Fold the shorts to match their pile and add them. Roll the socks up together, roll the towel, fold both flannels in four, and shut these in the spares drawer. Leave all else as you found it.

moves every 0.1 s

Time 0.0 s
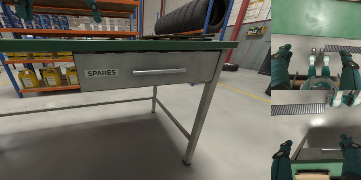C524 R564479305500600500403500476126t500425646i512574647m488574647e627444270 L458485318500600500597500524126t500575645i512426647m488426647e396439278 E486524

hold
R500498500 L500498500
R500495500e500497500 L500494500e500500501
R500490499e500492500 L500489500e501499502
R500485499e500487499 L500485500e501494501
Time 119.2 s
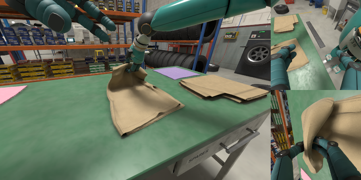C526 R494536378469579552540561432004t500472644i512493644m488493643e575475311 L484497285578562496495500400110t500565645i512437647m488437647e400499235 E474526

R508493488501499501500
R508492488502499501500
R508492487503500501500
R507492487503500502500
R507492487502500502500
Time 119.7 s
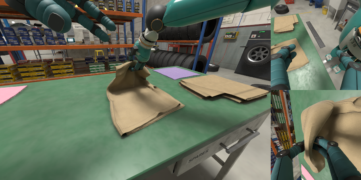C526 R498532371466576555540565435004t500472644i512493644m488493643e583472309 L484497285578562496495500400110t500565645i512437647m488437647e400499235 E474526

R508492487502500502500
R508493487503500502500
R508493487503500501500
R508494487502500501500
R509495486502500502500
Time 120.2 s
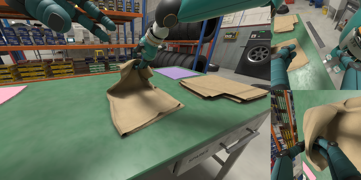C526 R502528364464573559538569438004t500472644i512493643m488493643e591471306 L484497285578562496495500400110t500565645i512437647m488437647e400499235 E474526

R509497486503500502500
R508498487503500502500
R507500487503500502500
R508502487504500503500
R508505487505500503500
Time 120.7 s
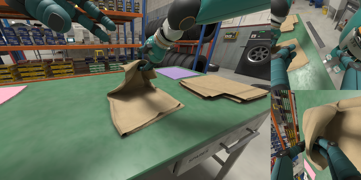C526 R507528356462567563534574442004t500472644i512493643m488493643e599471302 L484497285578562496495500400110t500565645i512437647m488437647e400499235 E474526

R508507487505500503500
R508508488505499503500
R508509488505500503500
R507510488504500503500
R507510488504500503500
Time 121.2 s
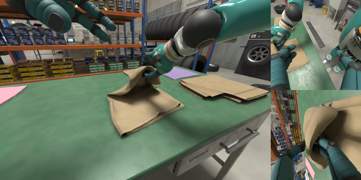C526 R511532349458559569531581449004t500472644i512493643m488493643e605476298 L484497285578562496495500400110t500565645i512437647m488437647e400499235 E474526

R508511489505500503500
R508511489505500503500
R508510489504500503500
R507509489504500503500
R507509489505500503500
